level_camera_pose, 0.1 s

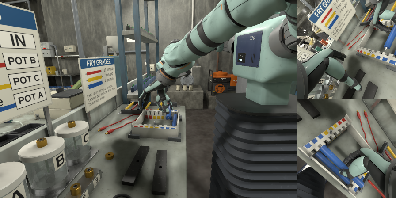R 89 259 742, 54 83 -11, -81 55 18, 14, tips 12 26 105, 18 52 106, 3 53 106. L 14 185 545, 0 100 1, 85 0 -53, 81, tips 13 10 103, 18 -89 104, 3 -90 105. Base. Camera 1229, -1 26 97, 100 4 0
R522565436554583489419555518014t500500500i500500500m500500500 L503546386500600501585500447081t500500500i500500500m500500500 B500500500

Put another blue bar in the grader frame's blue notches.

R523569434556582488420557518000t501508498i500495499m500497499 L504546386
